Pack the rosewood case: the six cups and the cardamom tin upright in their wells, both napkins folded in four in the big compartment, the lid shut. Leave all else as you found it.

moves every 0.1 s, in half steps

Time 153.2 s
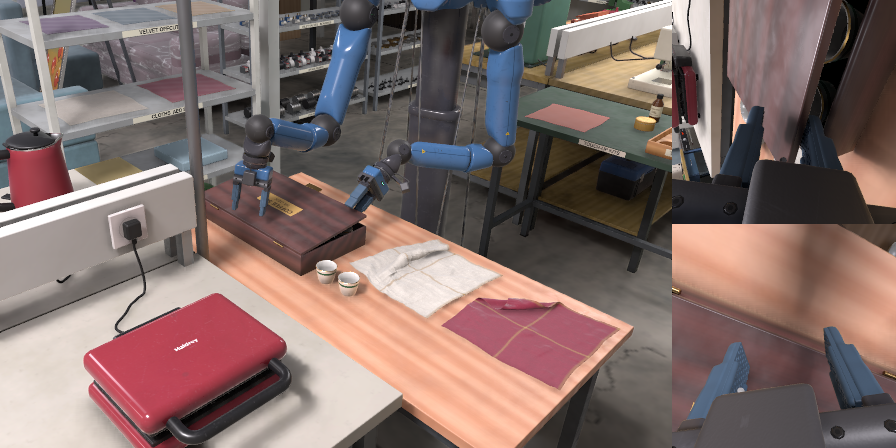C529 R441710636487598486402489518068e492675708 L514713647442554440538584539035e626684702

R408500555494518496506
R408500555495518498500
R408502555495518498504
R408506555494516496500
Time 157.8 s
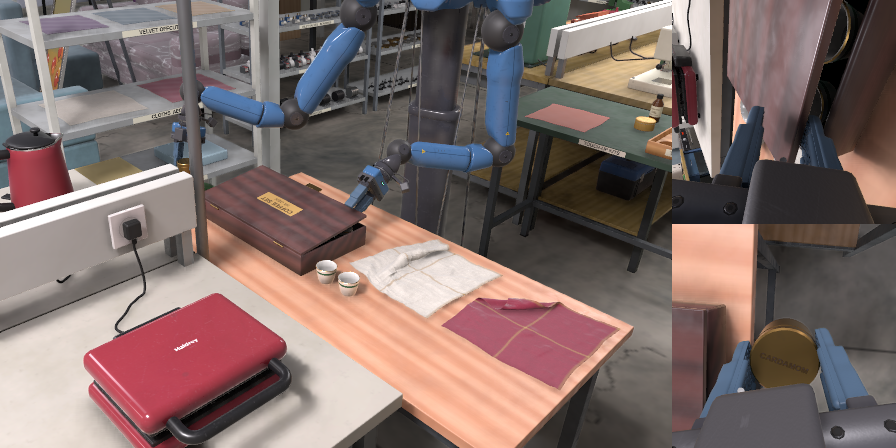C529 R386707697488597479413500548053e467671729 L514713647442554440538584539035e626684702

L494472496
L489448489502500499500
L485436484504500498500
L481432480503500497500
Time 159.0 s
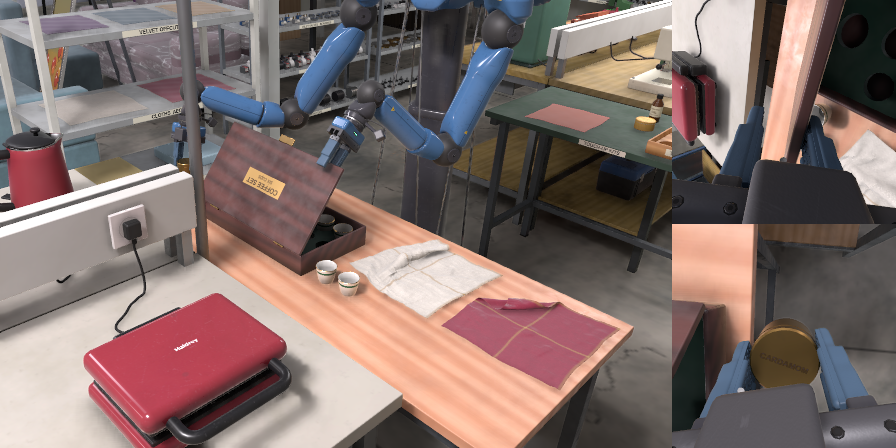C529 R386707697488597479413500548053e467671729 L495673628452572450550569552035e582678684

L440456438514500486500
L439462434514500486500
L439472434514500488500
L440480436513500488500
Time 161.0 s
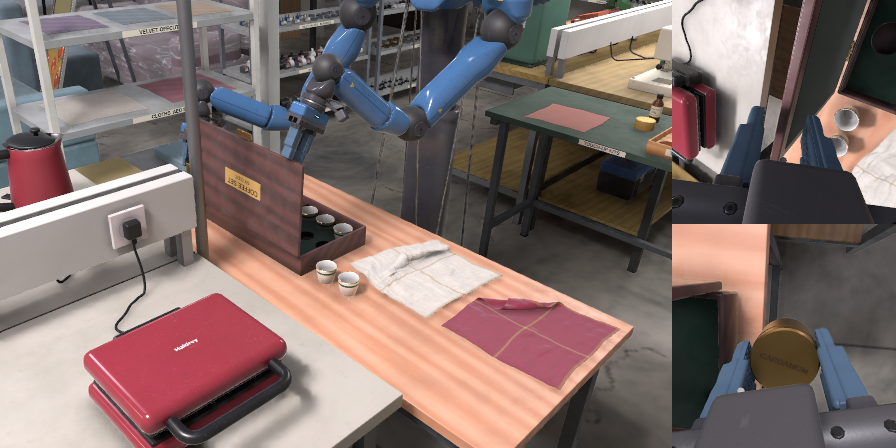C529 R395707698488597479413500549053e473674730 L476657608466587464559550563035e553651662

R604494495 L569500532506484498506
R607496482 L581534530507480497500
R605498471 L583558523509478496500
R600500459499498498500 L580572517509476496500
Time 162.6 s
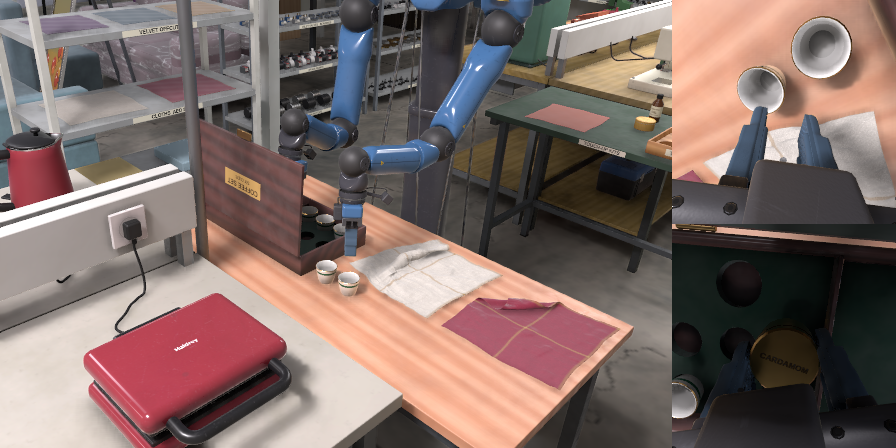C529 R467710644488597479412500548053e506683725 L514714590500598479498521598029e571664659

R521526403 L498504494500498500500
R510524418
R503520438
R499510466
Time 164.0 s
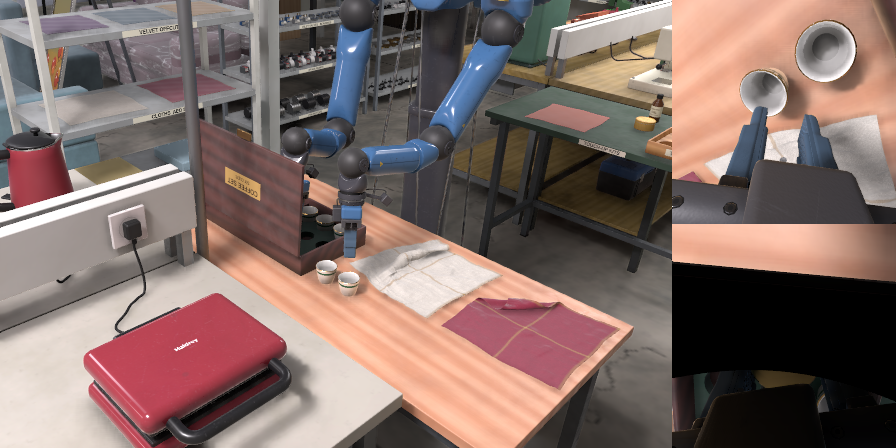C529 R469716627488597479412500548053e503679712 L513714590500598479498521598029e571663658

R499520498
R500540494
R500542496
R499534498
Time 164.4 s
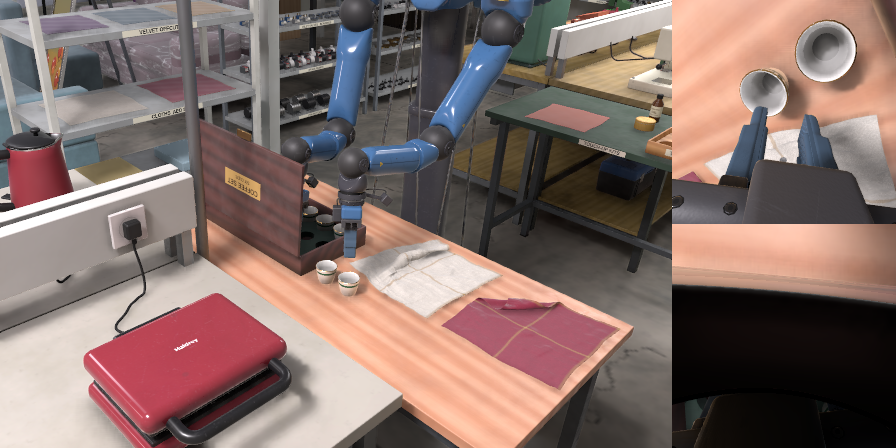C529 R469723626488597479412500548053e504680713 L513714590500598479498521598029e571663658

R500526500
R500518500
hold
hold
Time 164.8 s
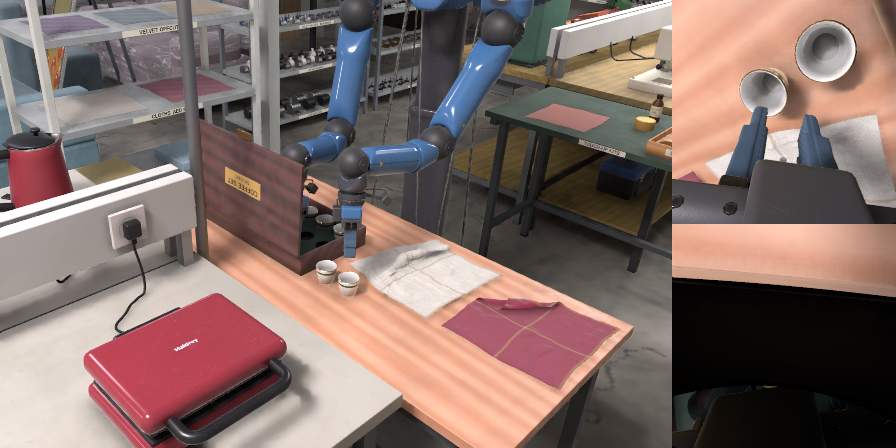C529 R469727626488597479412500548053e504680713 L513714590500598479498521598029e571663658

hold
hold
R501510502
R501520502500500500516
R500516500
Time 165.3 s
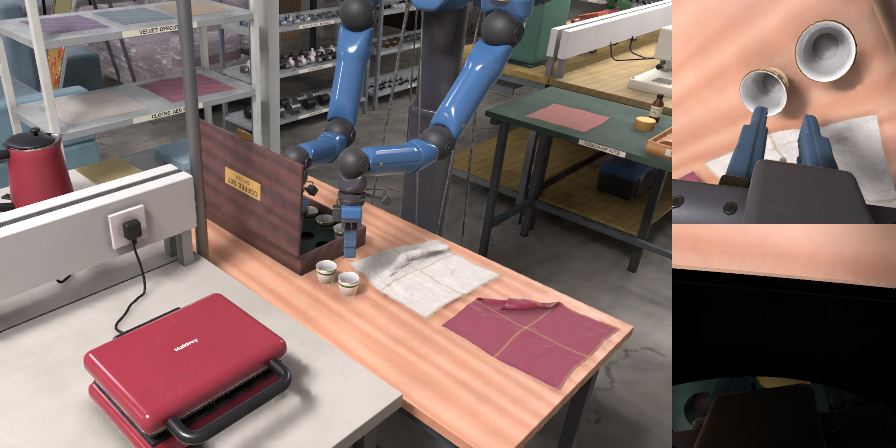C529 R469729627488597479412500548053e504680713 L513714590500598479498521598029e571663658

R500506500
hold
hold
hold
hold
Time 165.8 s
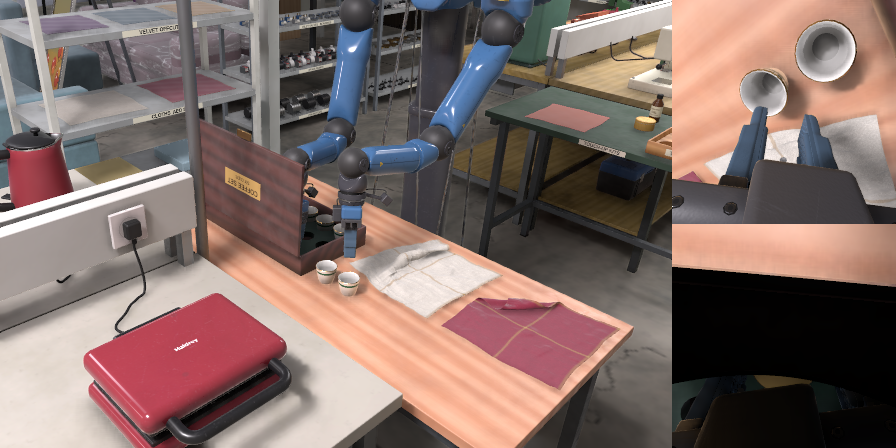C529 R469730626488597479412500548069e504680713 L513714590500598479498521598029e571663658

L500524496
L501546491
L501552491
L500548489
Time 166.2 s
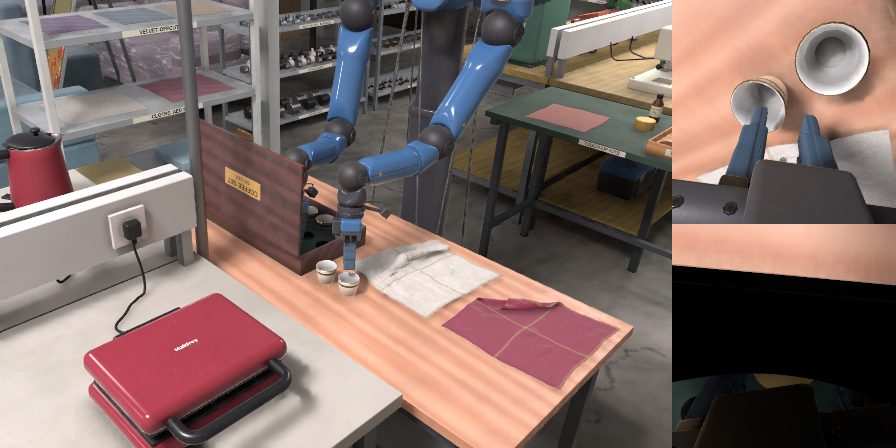C529 R469730627488597479412500548069e504680713 L513722589501598479498521598029e570662657

L501542491
R500500500 L501532493500500500471
L500520496
L499508498
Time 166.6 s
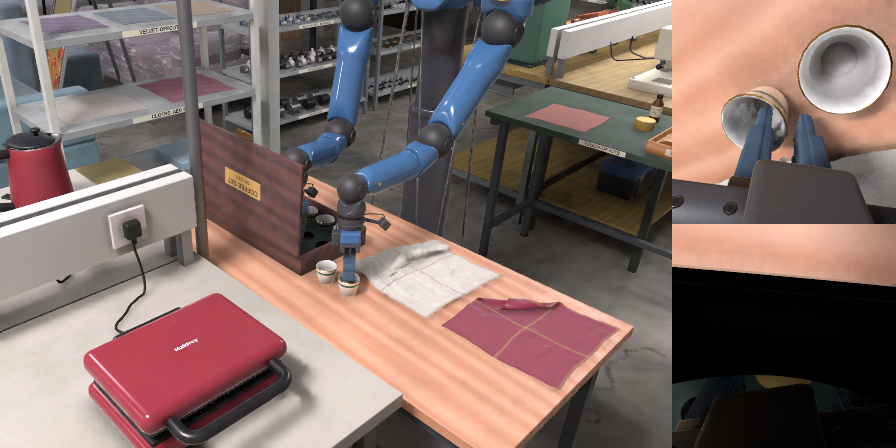C529 R469730626488597479412500548069e504680713 L513730587501598479498521598014e569660655

L500502500
hold
hold
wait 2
R505470507 L500472500
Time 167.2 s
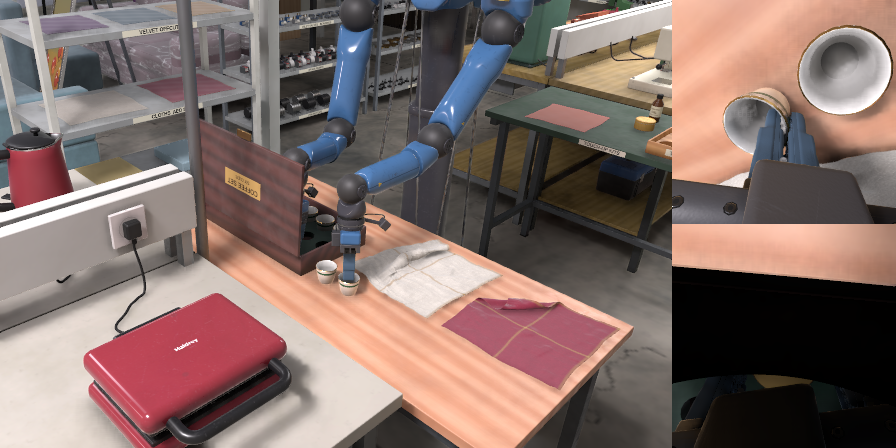C529 R469730626488597479412500548069e504680713 L513730587501598479498521598008e569660655

R509440518500500500496 L501442502
R513430538500494500500 L497426508
R518436560503488501489 L493426520500496500500
R522448582505482502500 L480438547500486500500
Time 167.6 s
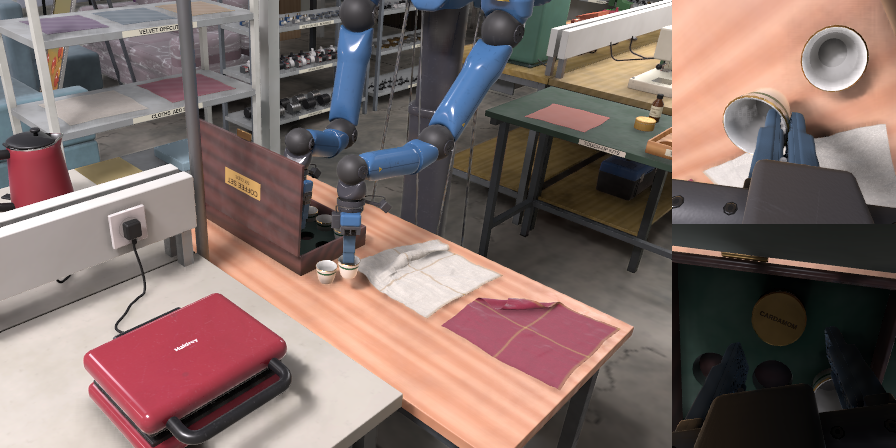C529 R471718632489597479411500545069e506682718 L513718588500598479498521598008e570662657

R525464598505478502481 L469456573500476500500
R526480606505476502500 L461470585500470500500
R526490608507474501493 L461480589500470500500
R527496610507472501500 L460494592502470499500
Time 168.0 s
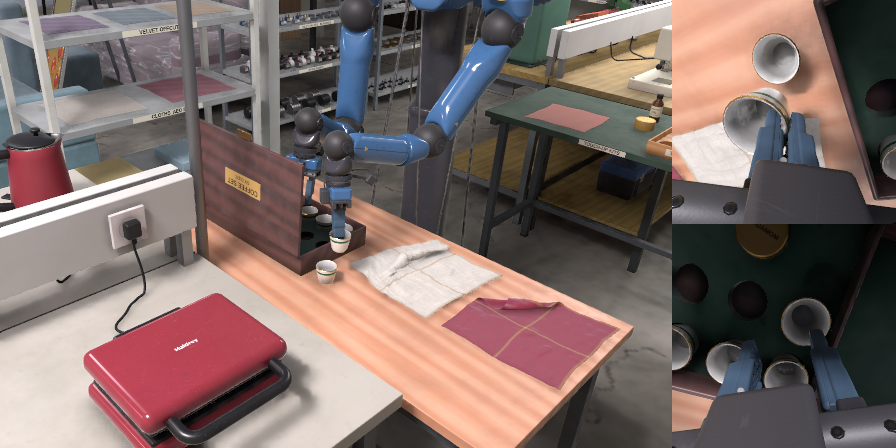C529 R477710656491598480404496527043e512685735 L505708607505598479477521595008e566664665

R527500610506474504500 L461506589502470499500
R528500607506474504500 L462516587500472500500
R527496603507474501497 L465522583500472500500
R522496586505480502500 L469522568500478500500
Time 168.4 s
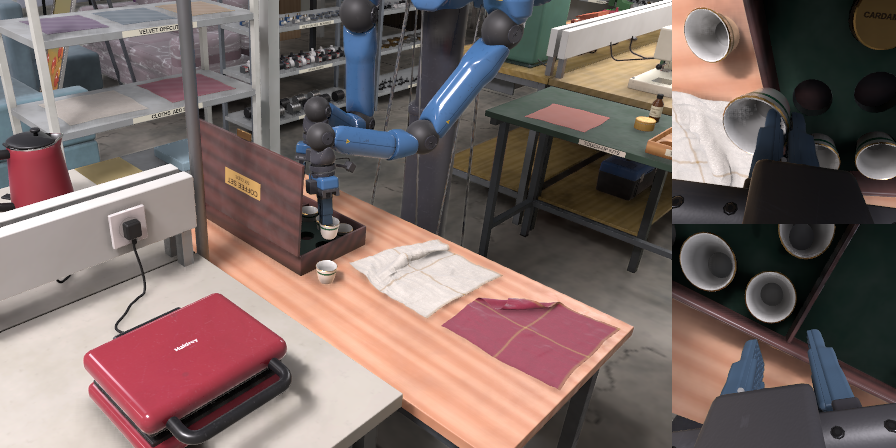C529 R483710677492598482401494509040e522684755 L497711624509598481459521589008e562664673

R516496565505484502500 L477518550501484502500
R508498536 L487510527
L497504508
R501500497500500500500
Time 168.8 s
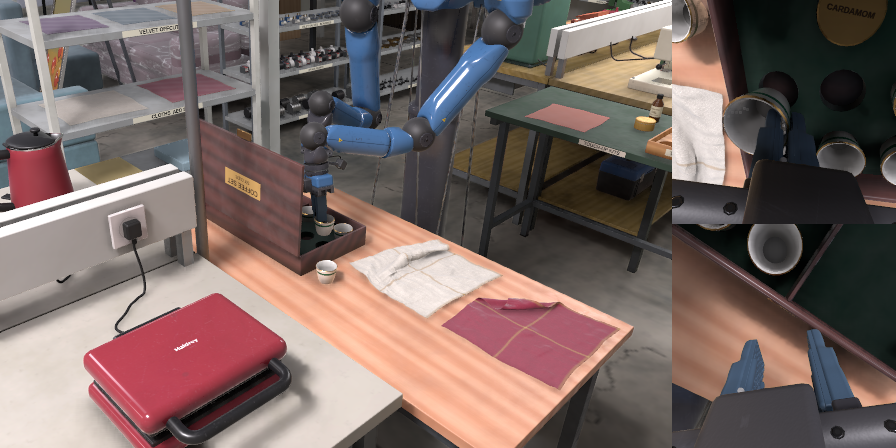C529 R486709689493598484400493499040e527682763 L493714633510598482450521584008e560664675

L501500497500498500500
R500500500
hold
L501504502
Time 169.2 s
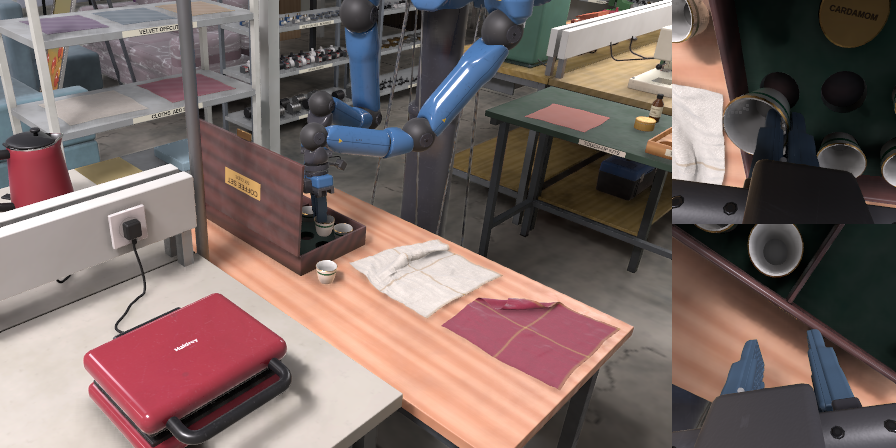C529 R486709689493598484400493499040e527682762 L493714633510598482449521584008e560664675

L500524500
R500500500 L499544498
L500546496
L501538497
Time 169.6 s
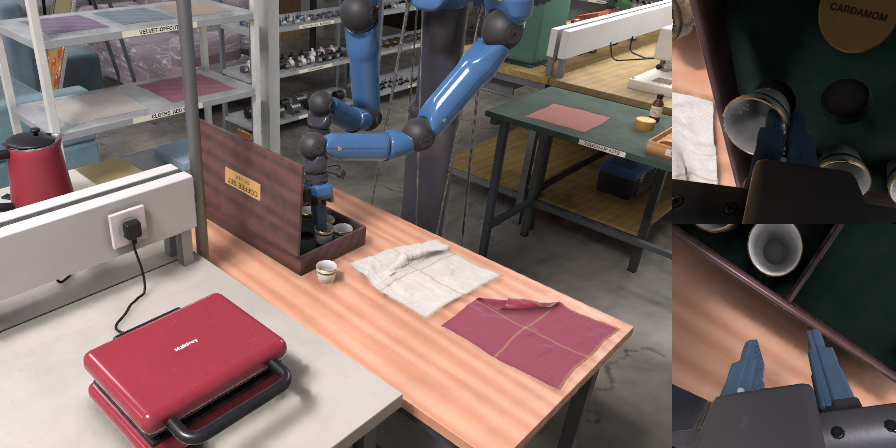C529 R486709689493598484400493499040e527682763 L493722632511598482449521584008e560664675

L500532500
L501528502500502500514
L501518502
L500508500500500500500
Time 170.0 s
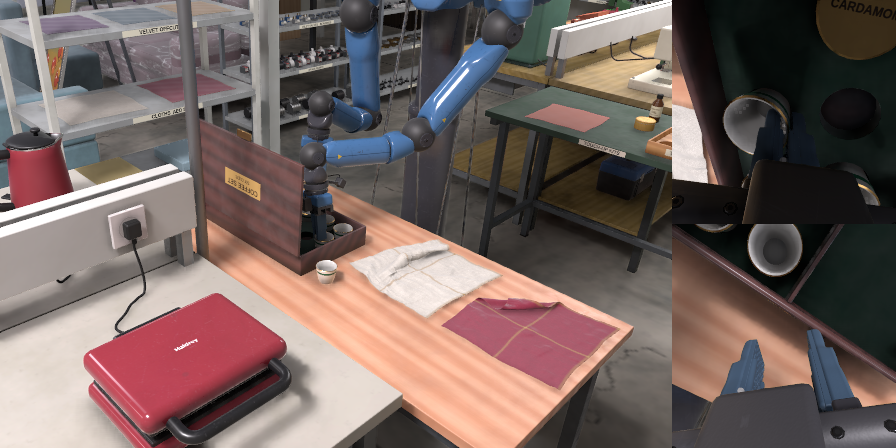C529 R486709689493598484400493499040e527682763 L493728633511598482450521584014e560664675

hold
hold
hold
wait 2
L498472505
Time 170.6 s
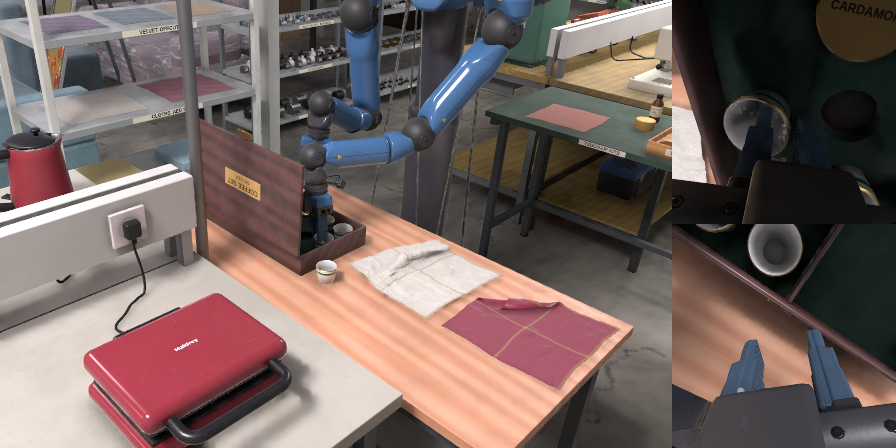C529 R486709689493598484400493499040e527682763 L493728632511598482450521584022e560664675

L496444506501498502503
L504436483505486507500
L515444457509472511505
L524456432513462516500
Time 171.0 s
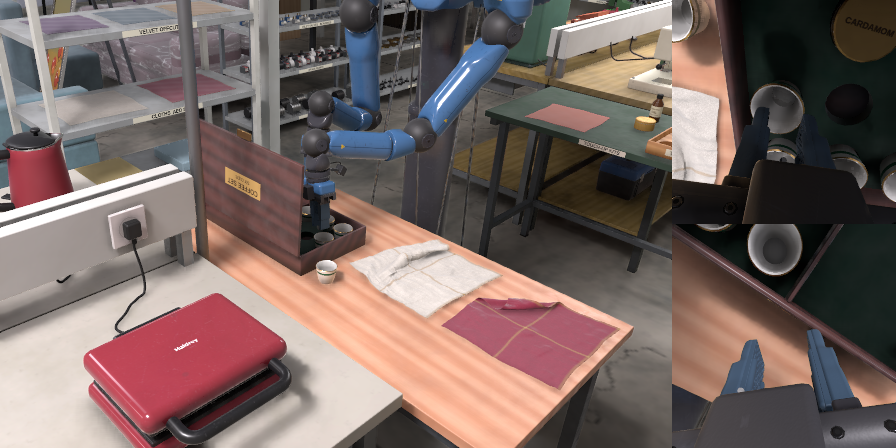C529 R486709689493598484400493499040e527682763 L494716629507599486440515579027e561664672

L531470416516456519500
L532486409516452519500
L532496409515452520503
L531504412515452522500
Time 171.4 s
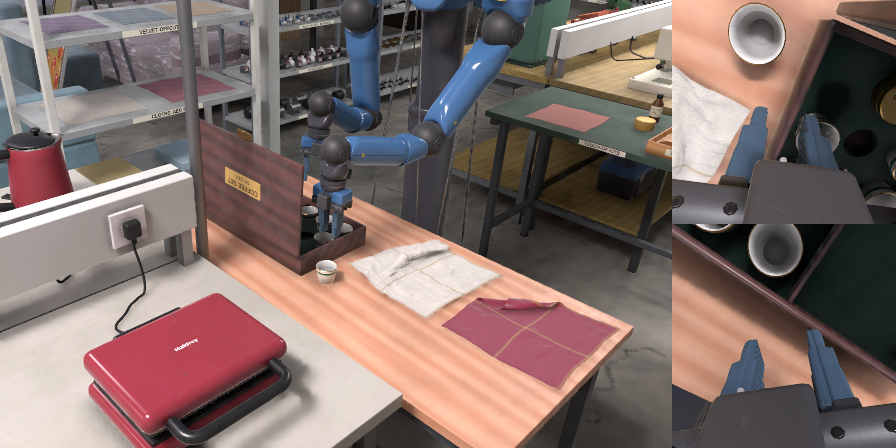C529 R486709689493598484400493499040e527682763 L500712612497600498418499557030e566661660

L528510415515456520500
L523510428511464517500
L519508447507472512500
L512504471505484507500
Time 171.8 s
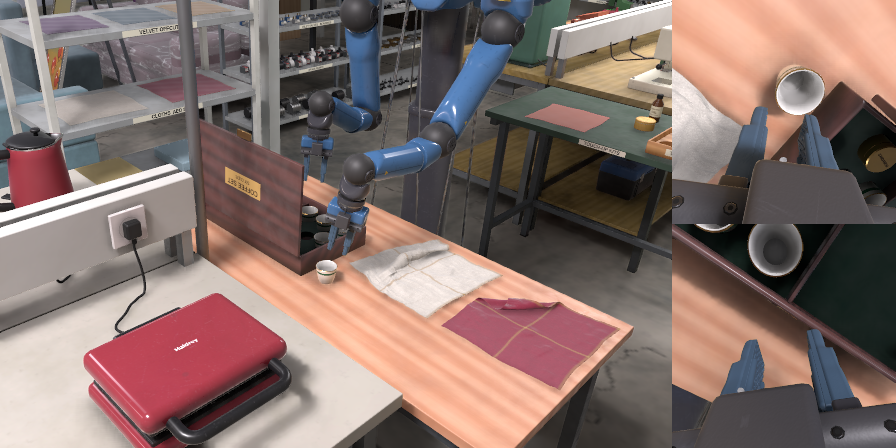C529 R486709689493598484400493499040e527682763 L506714594481598505405481526030e571658650

L503502492
hold
hold
hold
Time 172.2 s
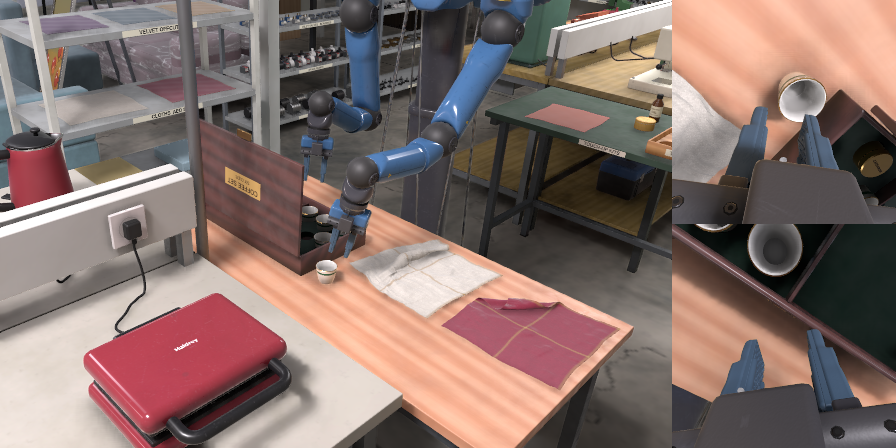C529 R486709689493598484400493499040e527682763 L507714593480598506405479524030e571658650

hold
L494522500498500501500
L489546500
L487552501
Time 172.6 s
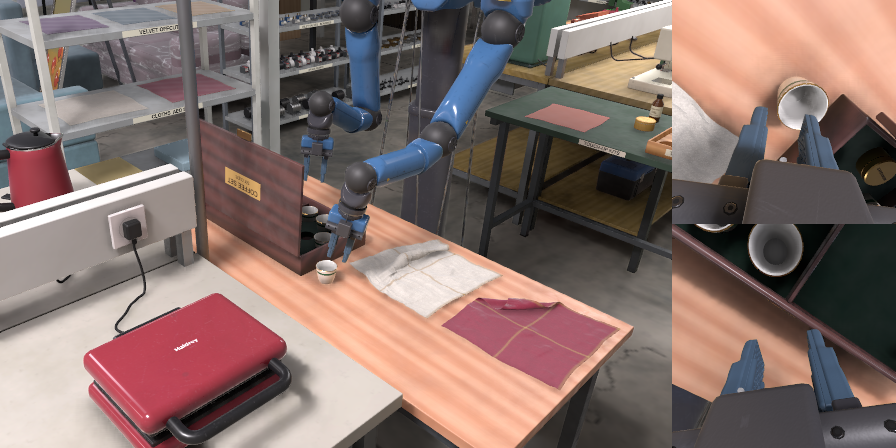C529 R486709689493598484400493499040e527682763 L506719593480598505405479524030e570657650

L487548501
L490540502
L494532500500498500470
L496518500
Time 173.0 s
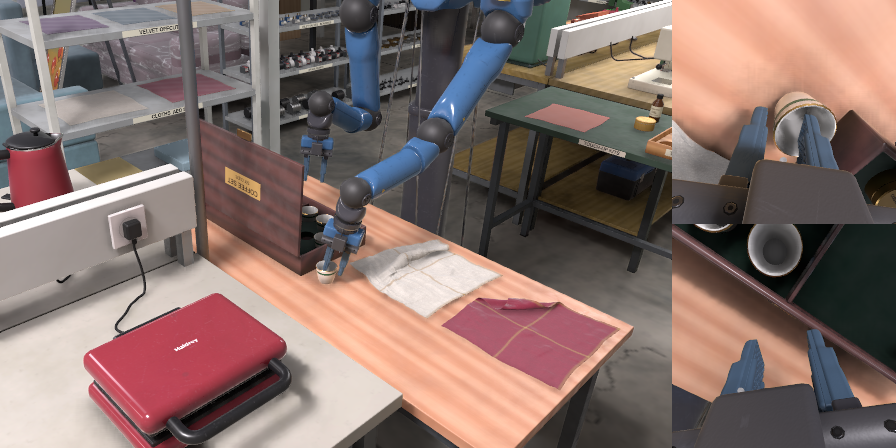C529 R486709689493598484400493499040e527682763 L503728593480598505405480524030e567654648

L498508501
hold
hold
hold
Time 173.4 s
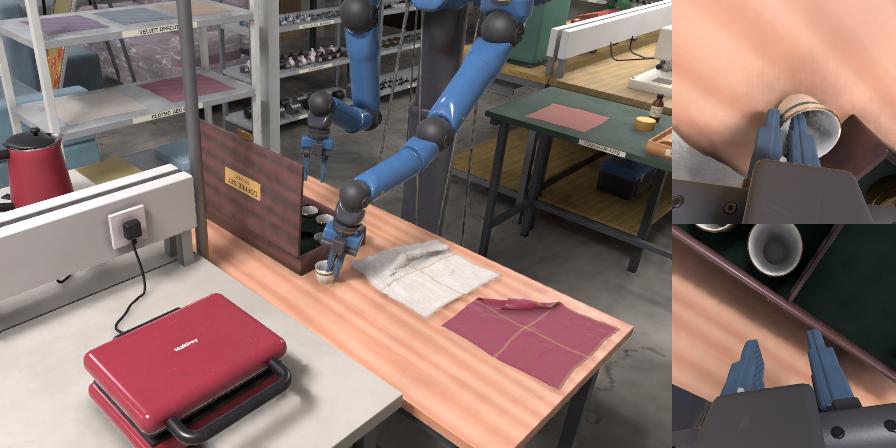C529 R486709689493598484400493499040e527682763 L503730593480598505405479523008e567653648

hold
hold
hold
L500472500
L501442502
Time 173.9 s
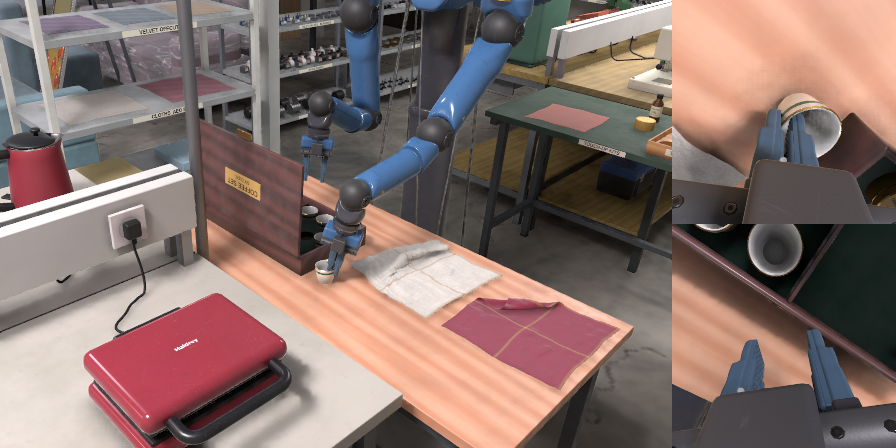C529 R486709689493598484400493499040e527682763 L503728593480598505405479523007e568654648

L497426510
L494426522500498500500
L484438550500492500500
L475456577500488500500
